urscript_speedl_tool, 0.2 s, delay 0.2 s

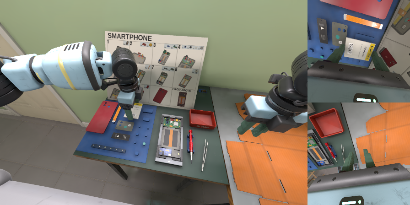R 284 324 173, 0 100 0, 99 0 -17, 30. L -86 396 316, 0 100 0, 17 0 99, 81. Base. Head 9 49. Camera 442, 0 75 66, 100 0 0

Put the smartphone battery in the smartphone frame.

speedl(in_tool([0.000, 0.000, 0.000, 0.00, 0.00, 0.00]), a=5) # right
rq_move(186) # right
speedl(in_tool([-0.205, -0.106, 0.000, 0.00, 0.00, 0.00]), a=5) # left
rq_move(76) # left
set_base([0.000, 0.000, 0.00])
set_head([0.00, 0.00])
